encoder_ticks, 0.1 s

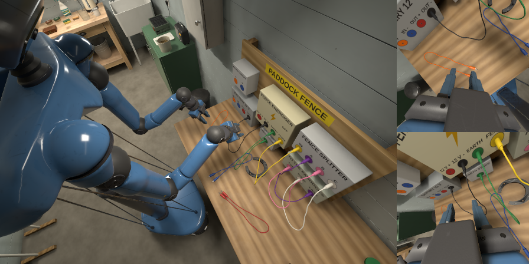R joints -12 4 119 7 -78 28, 570 -86 244, 66 26 -70, -9 -90 -42, 42. L joints -13 0 124 5 -101 -37, 472 102 196, 35 -18 -92, -76 -62 -17, 34. Torso joints 803. Base. Camera 278 -511 1024, 12 55 -83, 90 -42 -15
1913,2096,3402,2127,1156,2365,42,1896,2051,3456,2108,894,1627,34,803,0,0,2048

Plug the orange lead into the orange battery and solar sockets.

1900,1988,3495,2191,1186,2552,42,1897,2062,3415,2128,879,1431,34,803,0,0,2048
